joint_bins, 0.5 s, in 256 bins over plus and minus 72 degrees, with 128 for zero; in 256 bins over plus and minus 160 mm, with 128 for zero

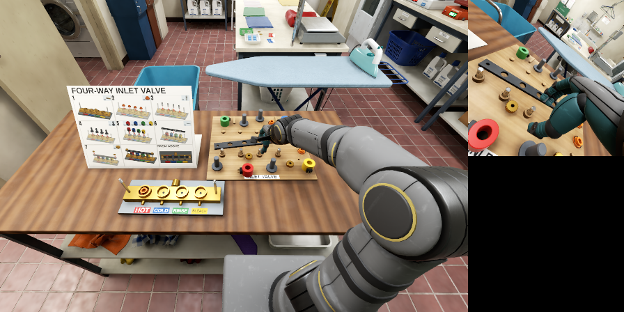R joints 65 9 73 120 -18 17 24, 503 63 974, 5 16 -99, 100 -3 5, 41, tips 13 12 104, 20 66 105, 6 66 105. Torso joints 511. Base. Camera 17 160 1480, 65 0 -76, 1 -100 0

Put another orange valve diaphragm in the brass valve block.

91 153 79 106 69 145 190 131 128 128 128 128 128 128 128 128 128 129 128 128 128
